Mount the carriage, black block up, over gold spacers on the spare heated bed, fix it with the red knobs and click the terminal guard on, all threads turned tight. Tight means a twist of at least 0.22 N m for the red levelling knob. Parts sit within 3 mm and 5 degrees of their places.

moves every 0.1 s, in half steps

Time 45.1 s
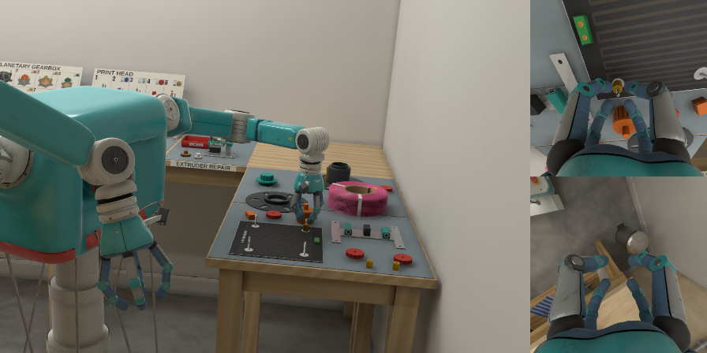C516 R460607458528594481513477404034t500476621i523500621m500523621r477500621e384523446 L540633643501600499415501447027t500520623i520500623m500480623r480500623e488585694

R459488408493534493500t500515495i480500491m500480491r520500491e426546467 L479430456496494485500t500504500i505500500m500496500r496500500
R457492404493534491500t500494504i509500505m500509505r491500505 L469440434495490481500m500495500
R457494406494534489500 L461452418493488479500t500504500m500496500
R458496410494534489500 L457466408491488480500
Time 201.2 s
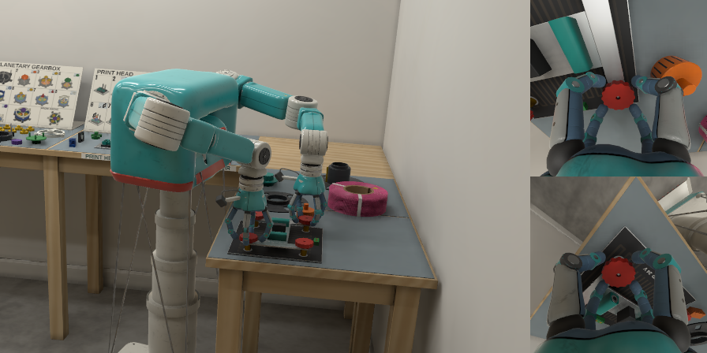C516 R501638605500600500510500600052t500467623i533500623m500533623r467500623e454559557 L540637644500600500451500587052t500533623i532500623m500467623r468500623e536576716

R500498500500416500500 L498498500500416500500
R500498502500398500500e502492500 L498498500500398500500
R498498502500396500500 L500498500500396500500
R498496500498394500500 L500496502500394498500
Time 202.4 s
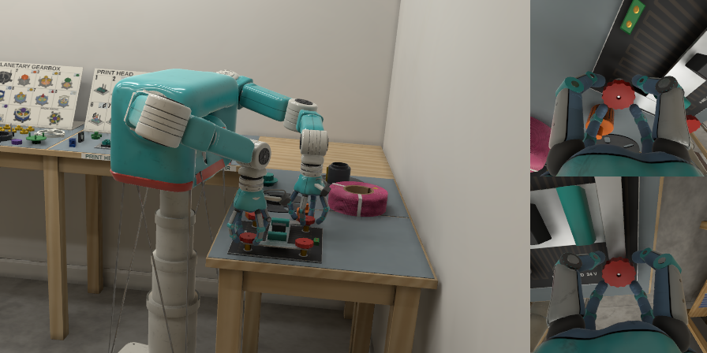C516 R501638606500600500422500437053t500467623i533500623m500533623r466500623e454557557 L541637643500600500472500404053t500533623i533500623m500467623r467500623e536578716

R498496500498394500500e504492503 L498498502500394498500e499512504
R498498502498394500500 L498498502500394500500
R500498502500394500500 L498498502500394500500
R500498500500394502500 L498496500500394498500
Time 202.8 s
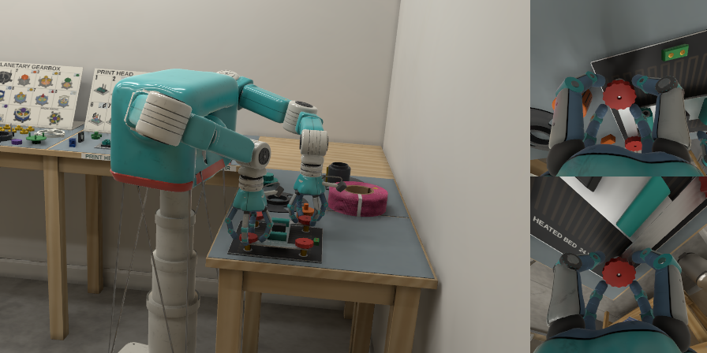C516 R501638606500600500491500400053t500467623i533500623m500533623r466500623e454556557 L540637644500600500549500413053t500533623i533500623m500467623r467500623e536580716

R498496500498394500500e504494503 L498496500500394498500
R498496502498394500500 L500498500500394500500
R498498500498394500500 L500498502500394500500
R498498500500394500500 L498498502500396500500e498516500
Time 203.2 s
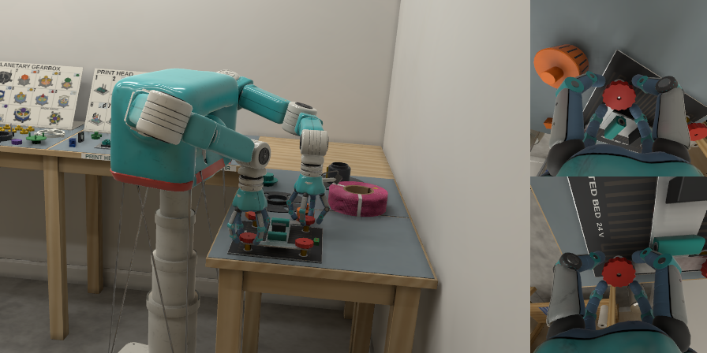C516 R501638605500600499557499418053t500467623i533500623m500533623r466500623e455555557 L541637644500600500594500465053t500533623i533500623m500467623r467500623e535581716

R500498500500394500500 L498496500500394498500
R500496502498396500500e504494503 L496496499500394498500
R498496502498394500500 L498498500500394500500
R498498500498394502500 L500498500500394500500
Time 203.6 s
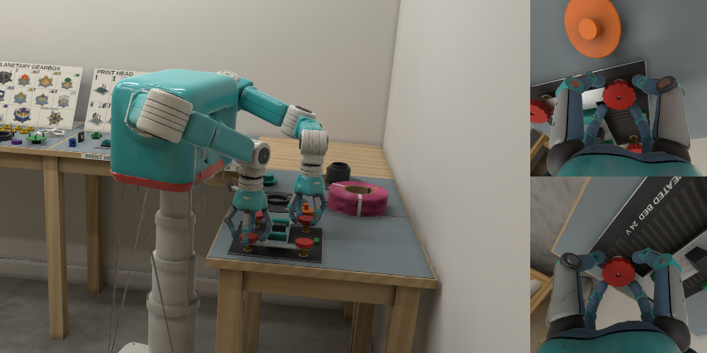C516 R501638606500600500600500493053t500467623i533500623m500533623r466500623e455554558 L540637643500600500586500551053t500533623i533500623m500467623r467500623e535584716

R498498500498394502500t500503500i496500500m500497500r504500500 L500496502500394500500t500497500i497500500m500504500r503500500
R498498500500394500500t500504500m500496500r505500500e502494502 L498496502500394500500t500496500i496500500m500505500r504500500
R498498502500402500500t500504500i496500500r505500500 L500498502500402498500t500496500m500505500
R500496500498438500500t500504500i496500500m500496500r505500500 L498498500500438498500t500496500i496500500m500505500r504500500
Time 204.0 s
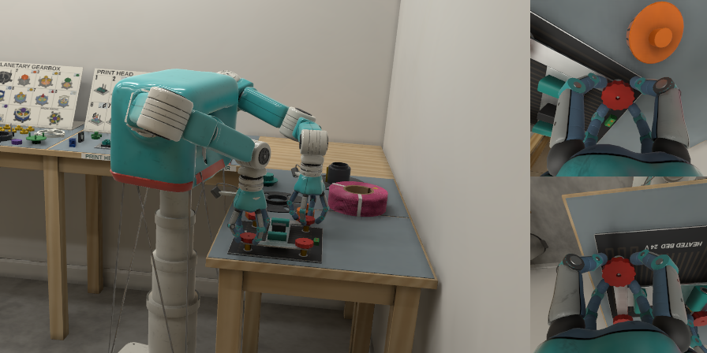C516 R501638605500600500579500562045t500471623i529500623m500530623r471500623e455554558 L540637644500600500529500596045t500529623i530500623m500471623r470500623e534586716

Rt500504500i496500500m500496500r505500500 L498498500500478500500t500496500i496500500m500501500r504500500
R500498502500496500500t500504500i498500500m500499500r501500500 Lt500496501r504500501
R498498502t500505498i491500497m500492498r509500497 Lt500498499i497500499m500505498r503500499
Rt500512495i482500492m500483493r519500492 Lt500492496i487500495m500516494r513500495
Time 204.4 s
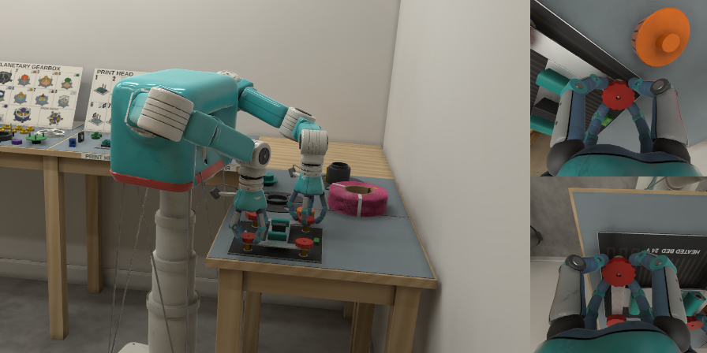C516 R501638605500600500576500565043t500472623i528500623m500529623r472500623e455554558 L540637644500600500525500597043t500527623i528500623m500471623r472500623e534586716

Rt500517493i475500489m500476489r526500488 Lt500486494i479500491m500524490r522500490
Ri476500489 Lt500484493i477500489m500526488r523500489
R500496502500524500500t500515493i477500490m500478490r524500489 L498496502500522500500i478500490m500525489
R500496502500564500500 L498496502500564500500
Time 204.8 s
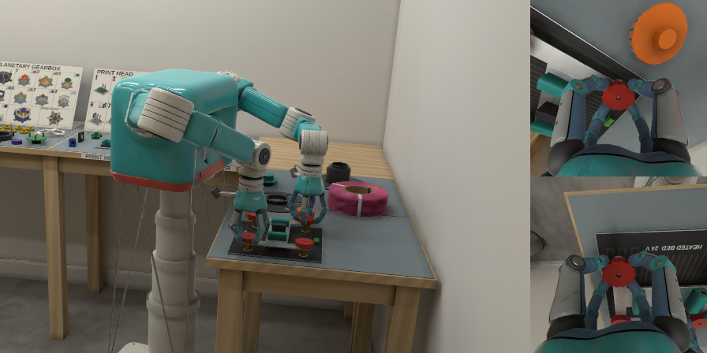C516 R501638605500600500584500554040t500474622i527500622m500527622r474500623e455554558 L540637643500600500538500592039t500526622i526500622m500473622r474500622e534586716

R498496500502594500500 L498496500500594500500
R498496500502602498500e496498499 L498496502500602500500m500524489
R500496500500602498500 L498496502500602500500
R500496502500602500500 L498496502500602502500
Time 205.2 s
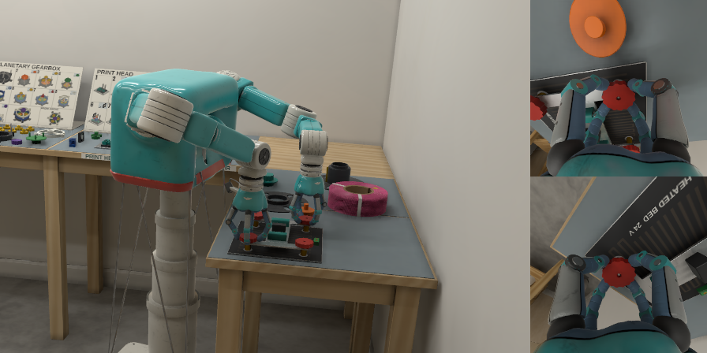C516 R501638605500600500598500482040t500474622i527500622m500527622r474500623e455554558 L540637643500600500591500541039t500526622i526500622m500474622r474500622e535584716

R498496500500602500500 L498496502500602502500
R498496500500604498500 L498496502500604500500
R498496500500602498500e498498500 L498496502500602500500e500498500
R500496500502602498500 L498496502500604500500
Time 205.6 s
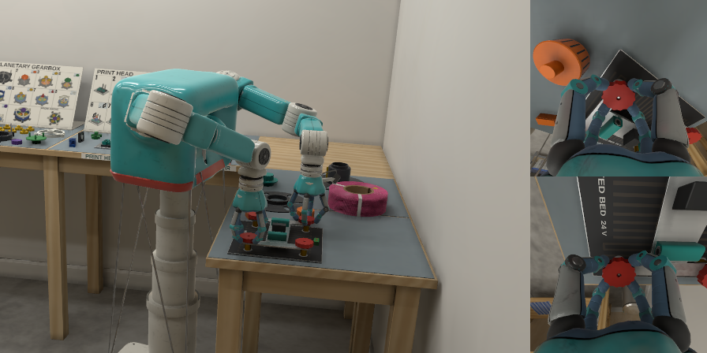C516 R501638605500600499565500424040t500474622i527500622m500527622r474500623e455555558 L541637643500600500597500474039t500526622i526500622m500474622r474500622e535582716

R500496500502602500500 L498496502500604500500
R498496500500604500500 L498496502500602500500
R498496500500604498500 L498496502500604502500
R498496500500602498500e498498500 L498496502500604502500
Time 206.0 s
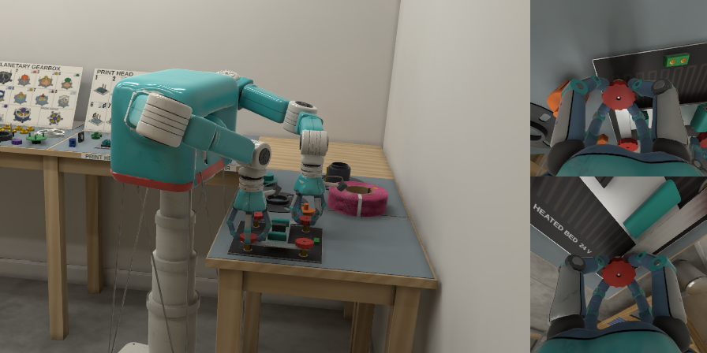C516 R501638606500600500494500400040t500474622i527500622m500527622r474500623e454556557 L541637643500600500551500414039t500526622i526500622m500474622r474500622e536580716

R498496500500604500500 L498496502500602500500
R498496500500604500500 L498496502500602500500
R498496500500604498500 L498496502500604500500
R498496500500604498500e498500500 L498496502500604500500
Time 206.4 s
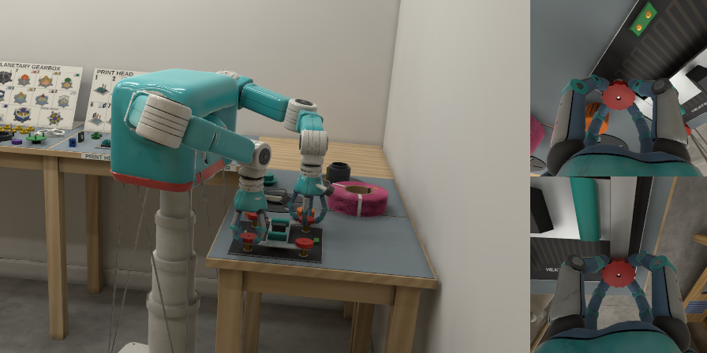C516 R501638606500600500419500441040t500474622i527500622m500527622r474500623e454557557 L540637643500600500467500406039t500526622i526500622m500474622r474500622e536579716

R498496500500602498500 L498496502500604500500
R498496500500602500500 L500496502500602502500
R498496500502602500500 L500496502500602500500
R498496500500604498500e496500497 L500496502500604500500
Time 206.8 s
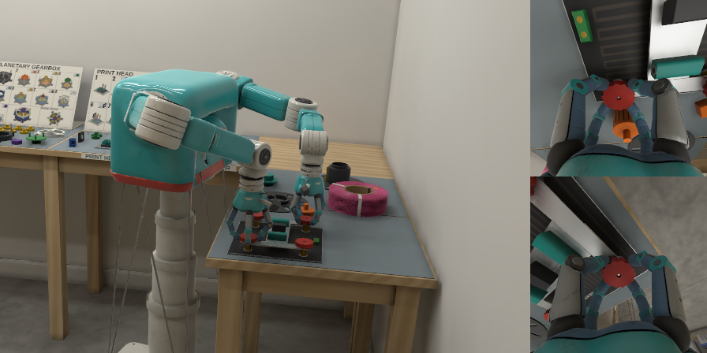C516 R501638605500600500401500514040t500474622i527500622m500527622r474500623e454558557 L540637643500600500410500456039t500526622i526500622m500474622r474500622e536578716

R498496500500604498500 L500496502500604500500e500502502
R498496502500604500500 L500496502500604500500
R498496502500602500500 L498496502500602500500
R498496502500604500500e502498500 L498496502500604500500
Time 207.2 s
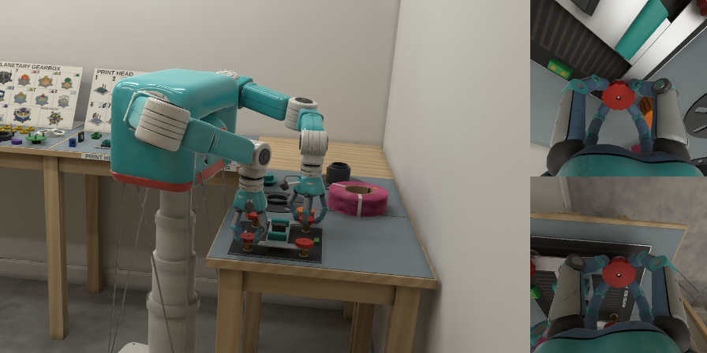C516 R501638605500600500439500579039t500474622i527500622m500527622r474500623e454559557 L540637643500600500405500531039t500526622i526500622m500474622r474500622e536577716

R498496500500604500500 L498496502500606500500
R498496500500604500500 L498496502500604500500
R498496500500582498500 L498496502500582500500
R498496500500542498500 L498496502500542500500
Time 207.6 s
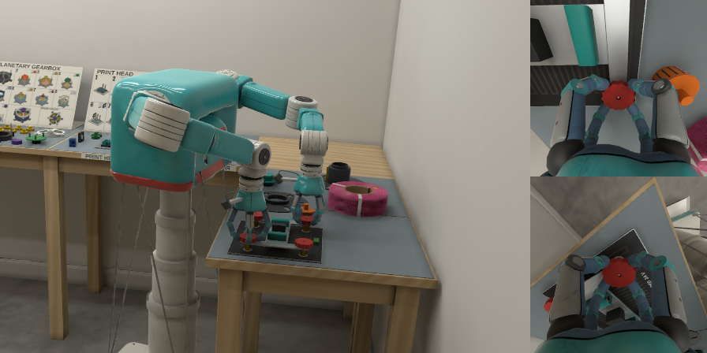C516 R501638605500600500497500600039t500475622i526500622m500527622r474500623e454559557 L541637643500600500441500581039t500526622i526500622m500474622r474500622e536576716

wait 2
Rt500510496i483500493m500483493r518500492 Lt500489496i483500494m500518493r517500494
Rt500504499i494500498m500494498r506500498 Lt500496498i494500498m500506498r506500498
Rt500499500i501500500m500501500r499500500 Lt500501500i501500500m500499500r499500500
Rt500498500i502500500m500502500r498500500 Lt500502500i502500500m500498500r498500500
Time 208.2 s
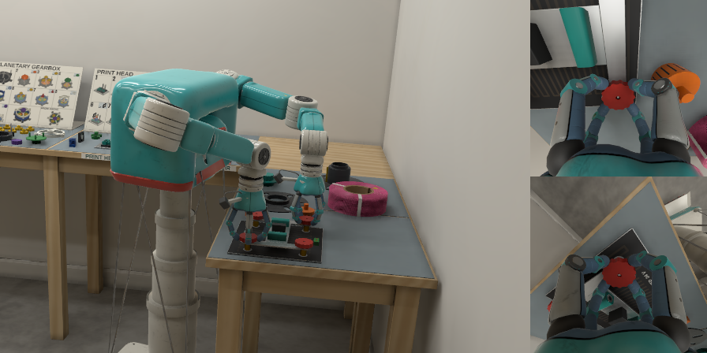C516 R501638605500600500499500600041t500474622i527500622m500528622r473500623e453559557 L541637644500600500443500582041t500527622i528500622m500472623r473500622e536576716

Rt500497500i503500500m500502500r497500500 Lt500503500i502500500m500498500r497500500
Rt500496500i504500500m500503500r496500500 Lt500504500i503500500m500497500r496500500
Rt500495500i505500500m500505500r494500500 L498498500500502500500t500505500i505500500m500495500r495500500
Rt500495501m500504501 Lt500504501
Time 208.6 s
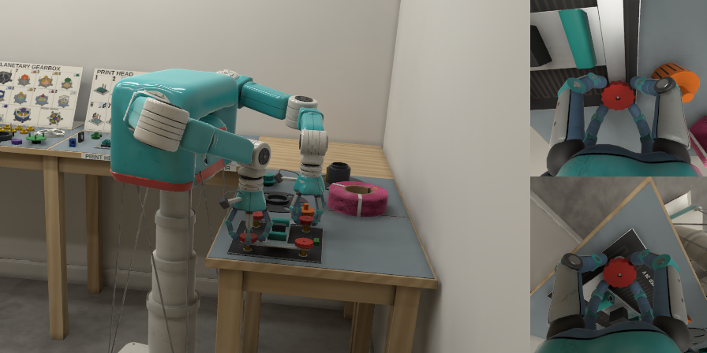C516 R501638605500600500500500600049t500469622i531500623m500532622r468500623e453559557 L540637644500600500444500583049t500531622i531500623m500468623r469500622e536576716

Lt500503501r497500501
Ri502500501
R500496502 L500494502t500501500
R499488504500498500500t500499500 L499484504496498497500i501500501r499500500
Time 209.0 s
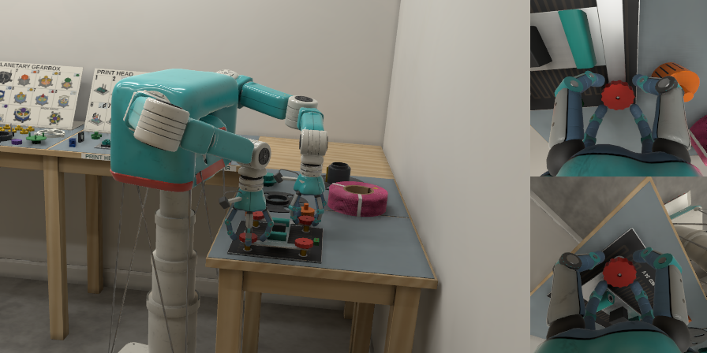C516 R501638605500600500500500600055t500466623i535500623m500535623r465500623e453559557 L540636644500600500444501583055t500534623i534500623m500466623r466500623e536576716

R497476506500494500500 L500470510493494493500
R497460520500478500500 L504450527486490487500
R498450538500458502500i498500500m500499500r501500500 L505436545481488483500
R498450562500436502500t500504499i493500498m500493499r506500499e544478518 L509434566477486480500e551472594
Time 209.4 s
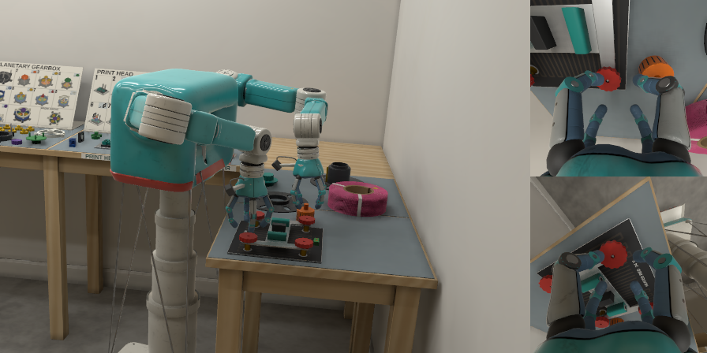C516 R501629611500600500477500597055t500465623i534500623m500534623r466500623e455556558 L542626651511599488439516577055t500534623i535500623m500465623r465500623e544571726

R496456583500422500500t500500501i499500500m500499500r501500500e562482527 L511438581475486480500e547478607
R496470595500414500500t500500501i501500500e579490538 L511448593477486482500
R495480601500412498500 L512456599478486486500
R495488605501412496500 L513466604482484489500
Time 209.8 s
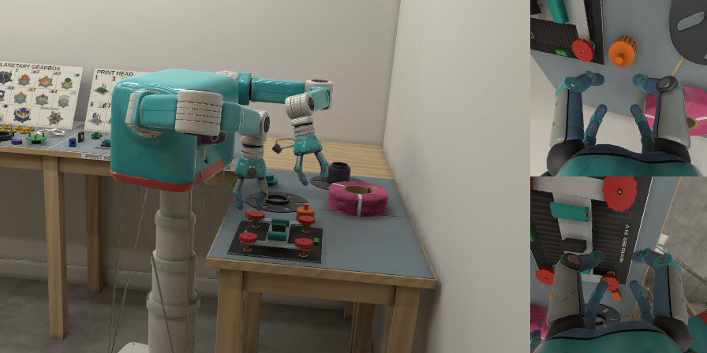C516 R500624632501600500422500563053t500466624i533500623m500533623r467500623e471553565 L546615671525593473434537565056t500534623i535500624m500465623r465500623e552566752

R495492605501414494500 L513472604486484489500
R495498603501412492500 L513476604489486492500
R495504601499412492500 L515478606492486497500
R496512595500418490500e571508583 L515482606496484499500
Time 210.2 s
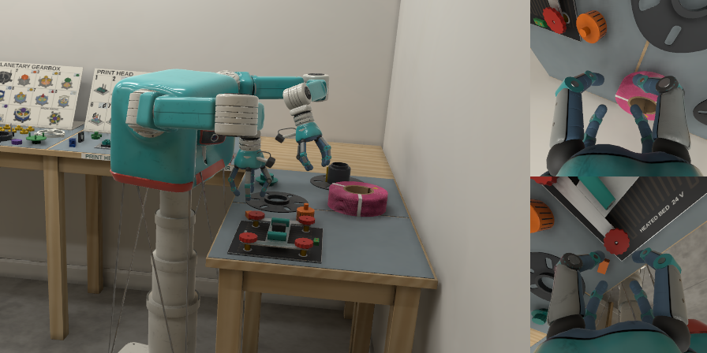C516 R500624655505600502400505501054t500466624i533500623m500533623r467500623e490556580 L550610694533589469429545553056t500534623i535500624m500465623r465500623e552564777

R496516583500428490500 L515486606500484500500
R495516556499448492500 L515488604504484503500
R496514534501466494500 L517490604507484505500
R497506516501484496500 L517492604511484508500
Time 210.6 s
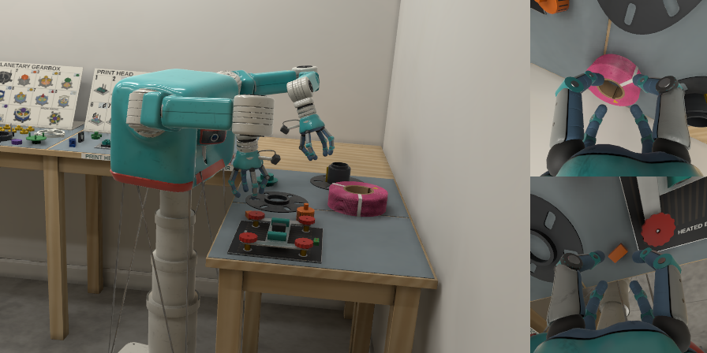C516 R500628666510599505407511466054t500466624i533500623m500533623r467500623e500558593 L554608717534591476421542545056t500534623i535500624m500465623r465500623e544560800

R499500504 L515496602513484508500
R498498500500500500500 L516498598515484509500
L513502589515484509500
L509504566511488508500
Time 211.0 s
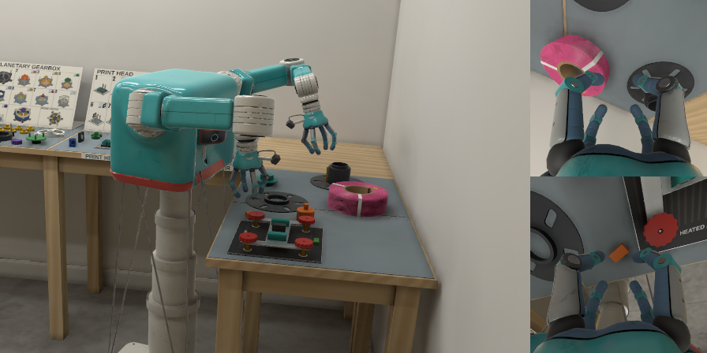C516 R500628666510599505407511466054t500466624i533500623m500533623r467500623e500558593 L558609738530595489414532539056t500534623i535500624m500465623r465500623e533556815

L507502542507492505500
L503500519
hold
hold
hold
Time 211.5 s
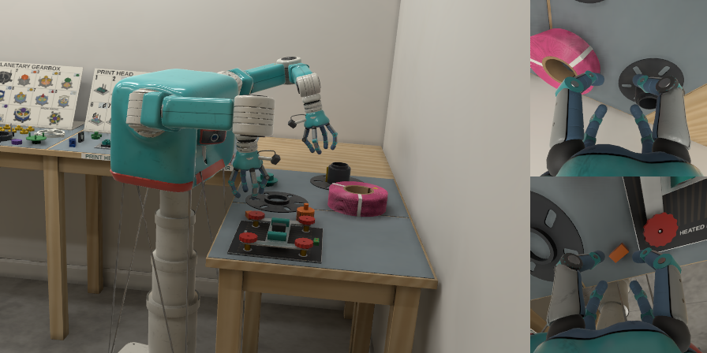C516 R500628666510599505407511466054t500466624i533500623m500533623r467500623e500558593 L558610741529595492413530538056t500534623i535500624m500465623r465500623e530555817

R502502500500500502500
R506512503497502506500
R508532503494502509500
R508548503494502511500t500505499i496500500m500496500r504500500
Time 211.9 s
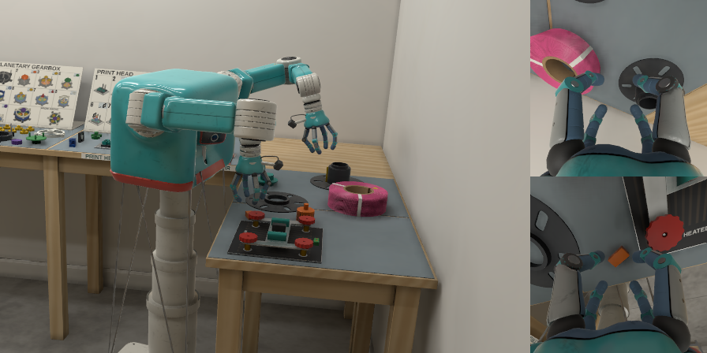C516 R501632666506600502406506467054t500466624i533500623m500533623r467500623e501561595 L558610741529595492413530538056t500534623i535500624m500465623r465500623e530555817

R506554503496502510500t500506499i495500500m500495500
R502550502497500508500t500506500i495500500m500495500r505500500
R500534500t500505500i495500500m500495500r504500500
R500516500t500505500i495500500m500495500r504500500
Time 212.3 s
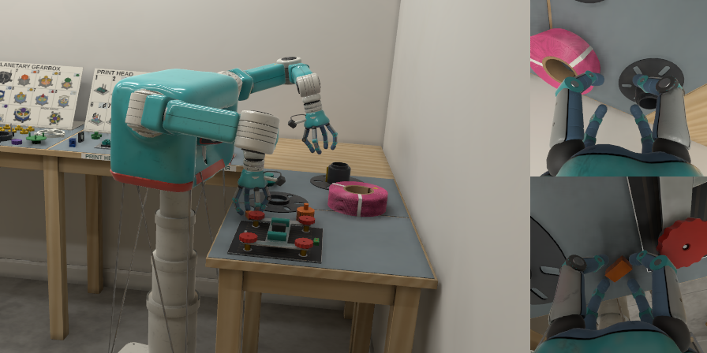C516 R502642666500600500406500467042t500473623i528500623m500528623r472500623e503569597 L558610741529595492413530538056t500534623i535500624m500465623r465500623e530555817

R498506500t500505500i495500500m500495500r504500500
Rt500505500i495500500m500495500r504500500
Rt500505500i495500500m500495500r504500500
Rt500505500i495500500m500495500r505500500
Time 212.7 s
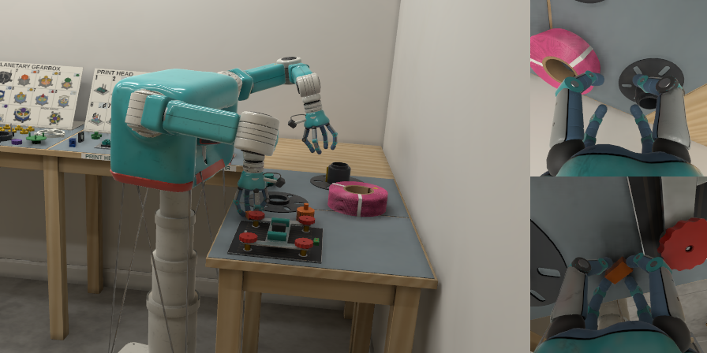C516 R501643666500600500406500467028t500480623i523500624m500522623r475500623e503569597 L558610741529595492413530538056t500534623i535500624m500465623r465500623e530555817

Rt500505500i500500499m500495500r499500500
Rt500505500i500500499m500495500r499500500
Rt500505500m500495500
Rt500505500m500495500
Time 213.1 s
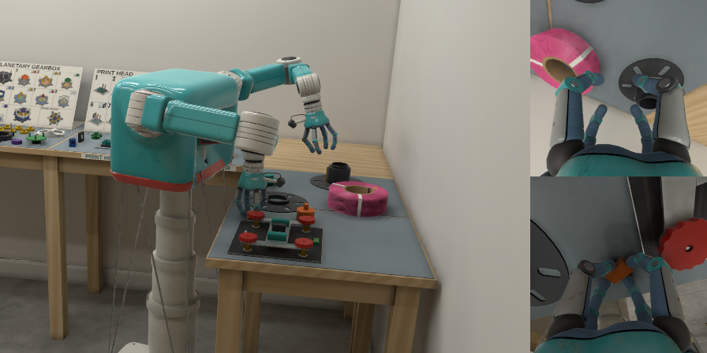C516 R501643666500600500406500467018t500485624i524500623m500517624r474500624e502569597 L558610741529595492413530538056t500534623i535500624m500465623r465500623e530555817

Rt500501499m500498499r502500499
Rt500510494i484500494m500484491r517500493
Rt500520487i471500484m500471480r530500484
Rt500526481i464500475m500464471r537500475
R500490502t500525482m500465472r536500476
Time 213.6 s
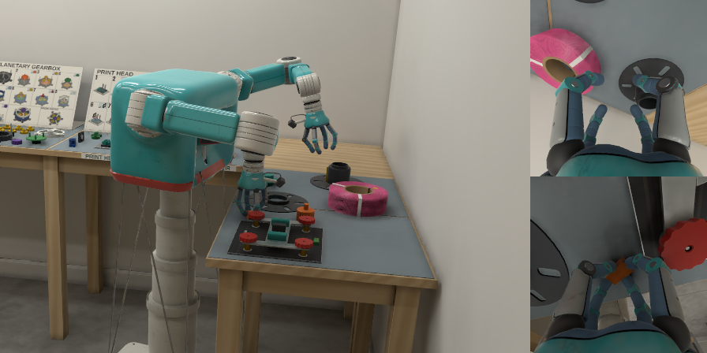C516 R502643666500600500406500467014t500487622i521500622m500515622r477500622e502569597 L558610741529595492413530538056t500534623i535500624m500465623r465500623e530555817

R500480502
R498468500t500524483i466500476r535500477
R498458500
R498456500
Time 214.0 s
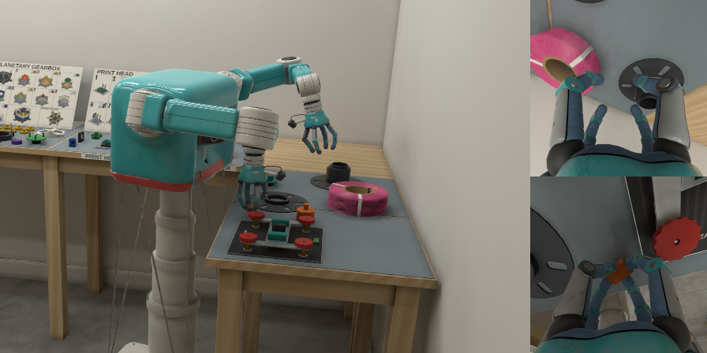C516 R502639666500600500406500467014t500487622i521500622m500515622r477500622e502565596 L558610741529595492413530538056t500534623i535500624m500465623r465500623e530555817

R498460500
R498476502
hold
hold
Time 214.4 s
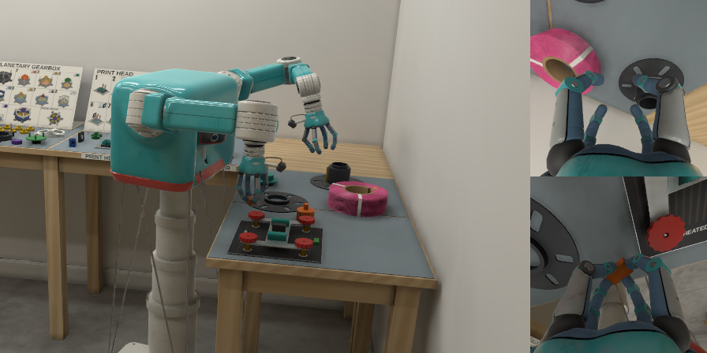C516 R501632667500600500406500467014t500487622i521500622m500515622r477500622e502562596 L558610741529595492413530538056t500534623i535500624m500465623r465500623e530555817

hold
R503488494501502496500
R510478488502506490500e490476484
R525468472503510482500
R538464458504514476500
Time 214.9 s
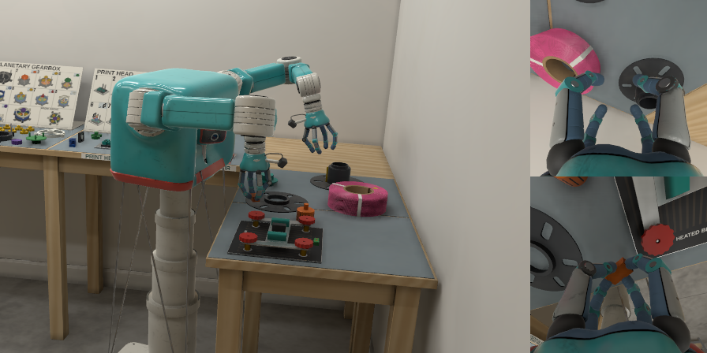C516 R505628663507600501405507471014t500487622i521500622m500515622r477500622e500558592 L558609741529595492413530538056t500534623i535500624m500465623r465500623e530555817

R552466444506516475500
R564474434506518475500
R569484426507518481500
R571492425506518489500
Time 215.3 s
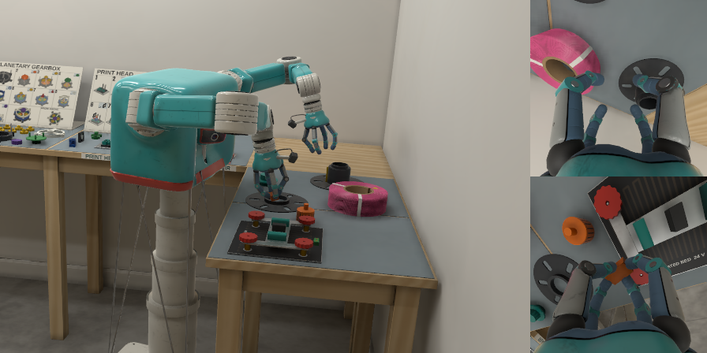C516 R518623649525597503404525484014t500487622i521500622m500515622r477500622e489555579 L558610741529595492413530538056t500534623i535500624m500465623r465500623e530555817

R576500424504520499500e462502461
R576506424503520507500e475500478 L500498502
R573514427502520514500
R568524432500518522500
